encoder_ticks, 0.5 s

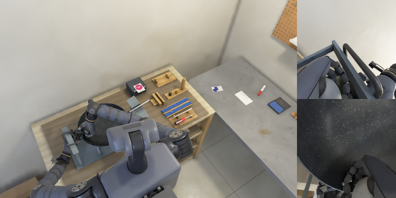R joints 51 1 -50 72 60 -90 160, 551 118 178, 12 86 -49, -33 -44 -84, 0, tips 16 35 106, 19 51 108, 6 44 66, -10 42 59, -22 41 53. L joints 44 36 -90 60 47 66 112, 559 118 177, -4 -93 35, -99 -1 -14, 0, tips 17 -37 105, 19 -56 108, 7 -44 65, -10 -43 57, -22 -41 52. Torso joints 773. Base. Camera -294 184 1478, 52 -34 -78, -52 -85 2
2629,2064,1483,2867,2727,1022,3863,0,16,35,106,19,51,108,6,44,66,-10,42,59,-22,41,53,2546,2453,1023,2726,2578,2795,3326,0,17,-37,105,19,-56,108,7,-44,65,-10,-43,57,-22,-41,52,773,0,0,2048

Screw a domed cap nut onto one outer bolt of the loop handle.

2598,2203,1292,3113,2406,1292,3636,7,15,30,106,18,60,108,6,44,68,-10,42,60,-22,40,55,2545,2456,1023,2733,2579,2791,3322,0,19,-39,104,20,-51,105,7,-44,65,-10,-43,57,-22,-41,53,773,0,0,2048
